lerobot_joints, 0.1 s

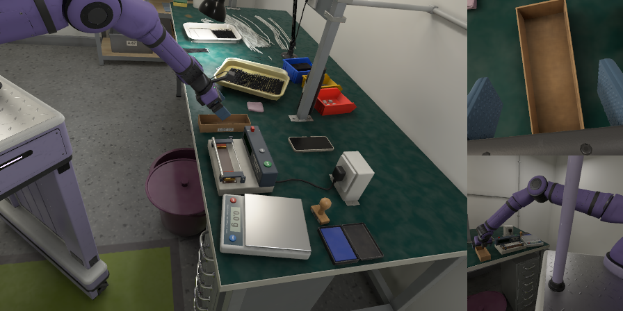R joints -62 73 23 67 -97 32 -79, 524 754 839, 46 47 -75, 71 -70 0, 94. Camera 1014 -68 1453, -34 67 -66, 83 54 13
{"j1.pos": -62.4, "j2.pos": 73.5, "j3.pos": 23.0, "j4.pos": 66.8, "j5.pos": -96.9, "j6.pos": 32.3, "j7.pos": -79.4, "grip.pos": 100}

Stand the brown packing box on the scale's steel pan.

{"j1.pos": -62.5, "j2.pos": 77.8, "j3.pos": 23.2, "j4.pos": 61.0, "j5.pos": -95.5, "j6.pos": 32.0, "j7.pos": -82.3, "grip.pos": 76}
